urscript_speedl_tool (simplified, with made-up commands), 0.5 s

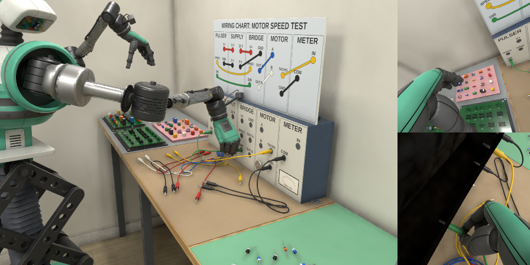R 114 452 1156, 4 92 39, 45 33 -83, 0, tips 11 47 122, 16 53 125, 6 45 63, -10 43 56, -22 42 51. L -233 155 1363, 1 100 0, -70 1 -71, 96, tips 15 12 123, 21 -106 124, 4 -106 125, -13 -107 122, -28 -104 102. Base. Camera 510, 0 31 95, 100 1 0

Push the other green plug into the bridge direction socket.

right: speedl(in_tool([-0.030, 0.006, -0.009, 0.00, 0.00, 0.00]), a=5)
right: rq_move(247)
right: set_thumb([-0.008, -0.085, 0.036])
right: set_index([-0.016, 0.083, 0.038])
right: set_middle([0.000, -0.003, 0.018])
right: set_ring([0.001, -0.006, 0.018])
right: set_little([0.001, -0.004, 0.013])
left: speedl(in_tool([0.000, 0.000, 0.000, 0.00, 0.00, 0.00]), a=5)
left: rq_move(0)
left: set_thumb([0.000, 0.000, 0.000])
left: set_index([0.000, 0.000, 0.000])
left: set_middle([0.000, 0.000, 0.000])
left: set_ring([0.000, 0.000, 0.000])
left: set_little([0.000, 0.000, 0.000])
set_base([0.001, 0.000, 0.003])
